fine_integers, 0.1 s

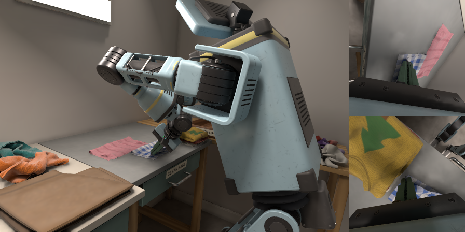R 415 -146 860, -1 -20 -98, -78 61 -12, 3. L 374 86 856, 64 0 -77, 76 17 63, 2. Base. Camera -200 792 1192, 55 -81 -19, -82 -57 7
41459,-14590,85968,13202,-27292,2740,259,37366,8574,85593,16482,19482,5900,193,0,0,0

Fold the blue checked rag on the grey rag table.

41537,-14668,86471,13230,-27344,2568,322,37659,8600,86002,16549,19569,5801,296,16,-14,1
